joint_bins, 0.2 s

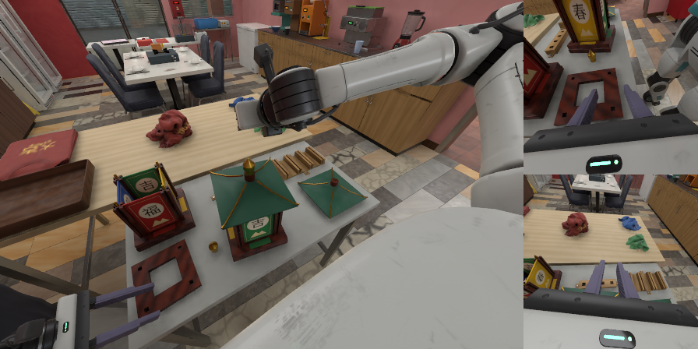R joints 122 56 -115 133 -132 80 96, 533 -263 357, 80 -19 -57, -24 -97 0, 28. L joints 6 47 -26 97 -80 66 -82, 374 147 44, 2 -82 -58, -100 -2 0, 62. Torso joints 396. Base. Head -32 45. Camera 139 -43 608, 60 -37 -71, -53 -85 0

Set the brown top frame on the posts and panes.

128 128 128 128 128 128 128 55 130 120 122 125 121 123 127 124 128 128 128 128 128 128
